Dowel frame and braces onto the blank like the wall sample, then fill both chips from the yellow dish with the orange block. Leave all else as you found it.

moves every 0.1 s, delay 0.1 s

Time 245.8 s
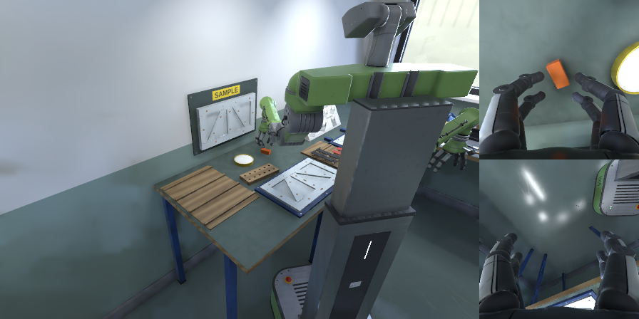C531 R751668516500600500401500484126t518426647i518574647m482574647r482426647e681628492 L544684612500600500419500441046t519531646i518469646m482469646r482531647e550630535

L500502498500480500500
L501503497500480500500
L501503497501481500500
L501504497501483500500
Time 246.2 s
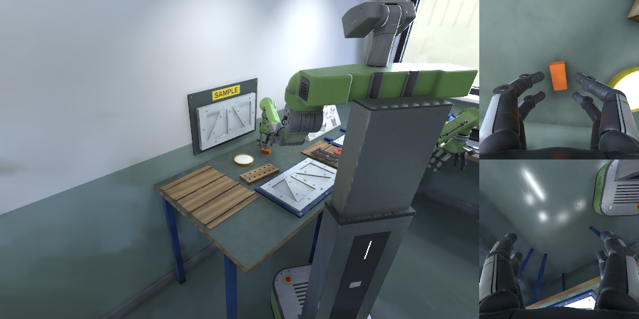C531 R751668516500600500401500484126t518426647i518574647m482574647r482426647e681628492 L544686611500600500439500421046t519531646i518469646m482469646r482531647e551632534

L501502498500490500500
hold
hold
hold
L499506499
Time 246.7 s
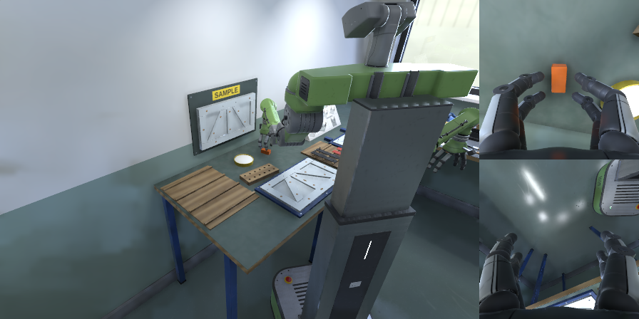C531 R751668516500600500401500484126t518426647i518574647m482574647r482426647e681628492 L545687611500600500446500416046t519531646i518469646m482469646r482531647e551632534

L499514499
L499518498
L500516499
L500510499
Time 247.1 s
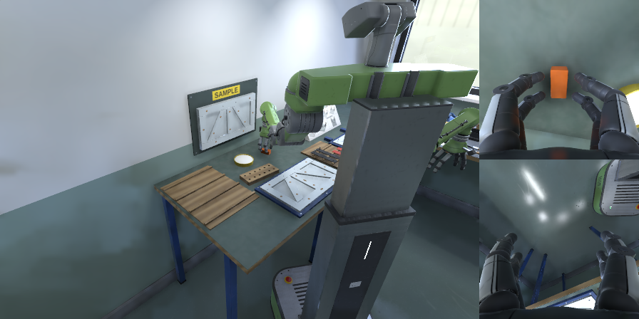C531 R751668516500600500401500484126t518426647i518574647m482574647r482426647e681628492 L545693611500600500446500416046t519531646i518469646m482469646r482531647e551633534

L499503499
hold
hold
Lt500498500i500502500m500502500r500497500
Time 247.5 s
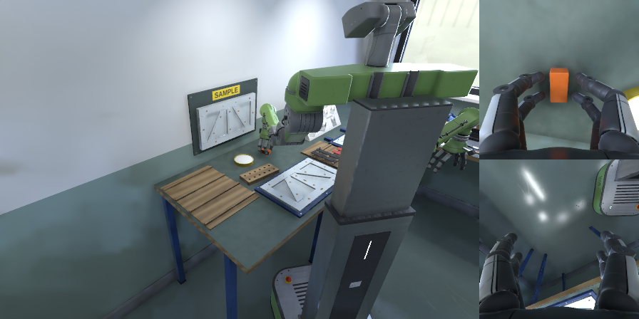C531 R751668516500600500401500484126t518426647i518574647m482574647r482426647e681628492 L544694611500600500446500416046t519531646i518469646m482469646r482530647e551633534

Lt500496500i500505500m500504500r500495500
Lt500496500m500504500r500495500
Lt500496500i500504500m500504500r500495500
Lt500496500i500504500m500504500r500495500
Lt500496500i500504500m500504500r500495500
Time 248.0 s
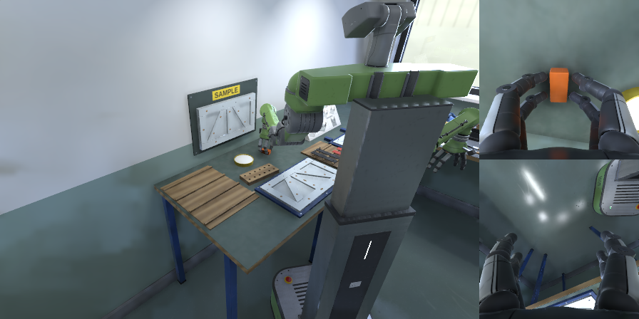C531 R751668516500600500401500484126t518426647i518574647m482574647r482426647e681628492 L544694611500600500446500416035t519526646i518474646m482473646r482525647e551633534

Lt500496500i500504500m500504500r500495500
Lt500496500i500504500m500504500r500495500
Lt500496500i500504500m500504500r500495500
Lt500496500i500499500m500499500r500500499
